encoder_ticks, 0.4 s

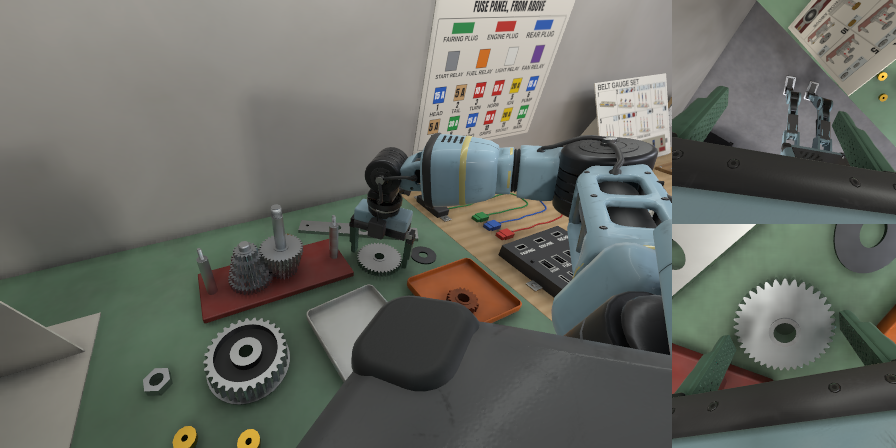R joints 124 89 -112 100 -93 78 -89, 393 -561 24, 0 -1 -100, -99 -17 0, 110. L joints 5 144 44 95 141 -94 37, 425 261 398, 0 0 -100, 0 -100 0, 110. Torso joints 428. Base. Head -54 36. Camera 154 -71 493, 48 -65 -58, -81 -59 0
3463,3061,774,3180,995,2938,1034,110,2103,3688,2544,3126,3650,974,2473,110,428,0,0,2048,1437,2455

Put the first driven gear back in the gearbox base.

3463,3064,774,3181,996,2935,1032,72,2103,3688,2544,3126,3650,974,2473,110,428,0,0,2048,1438,2455
